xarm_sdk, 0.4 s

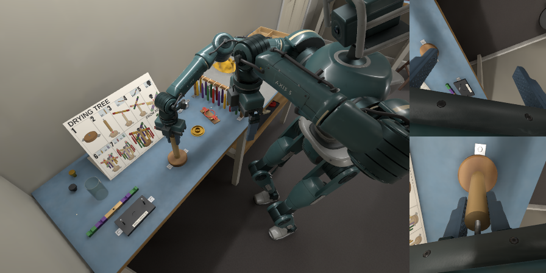R 604 -128 136, 0 0 -100, -82 57 0, 26. L 409 79 397, 0 0 -100, 0 100 0, 110. Base. Camera 614 477 851, -15 -63 -76, -96 27 -3
right.set_servo_cartesian([603.7, -127.6, 135.8, -179.9, 0.1, -125.1])
right.set_gripper_position(204)
left.set_servo_cartesian([408.9, 78.7, 397.2, -180.0, 0.0, -180.0])
left.set_gripper_position(850)
base.move(0.0, 0.0, 0.0)

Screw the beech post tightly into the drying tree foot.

right.set_servo_cartesian([603.4, -127.4, 135.9, -179.8, -0.1, -127.8])
right.set_gripper_position(0)
left.set_servo_cartesian([409.0, 78.7, 397.3, -180.0, 0.0, -180.0])
base.move(-0.2, 0.1, 0.0)
